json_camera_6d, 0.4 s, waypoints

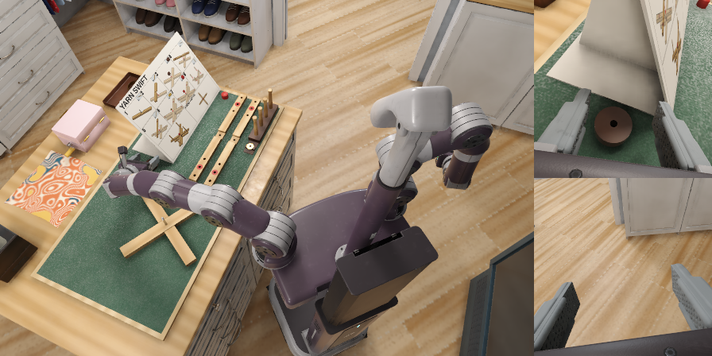R 630 -99 1270, 33 -45 83, 94 23 -25, 94. L -448 -72 1383, 17 -44 88, 98 13 -12, 64. Base. Camera 1214, -3 -51 -86
{"right": {"position": [0.630, -0.099, 1.270], "rotation": [0.077, -0.866, -0.494, 0.940, 0.227, -0.252], "gripper": 0.094}, "left": {"position": [-0.448, -0.072, 1.383], "rotation": [0.061, -0.887, -0.457, 0.984, 0.130, -0.121], "gripper": 0.064}, "base": [0.000, 0.000, 0.000]}

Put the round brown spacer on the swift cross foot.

{"right": {"position": [0.630, -0.099, 1.269], "rotation": [0.078, -0.865, -0.495, 0.941, 0.228, -0.252], "gripper": 0.094}, "left": {"position": [-0.450, -0.079, 1.391], "rotation": [0.042, -0.887, -0.460, 0.990, 0.099, -0.100], "gripper": 0.064}, "base": [0.000, 0.000, 0.000]}
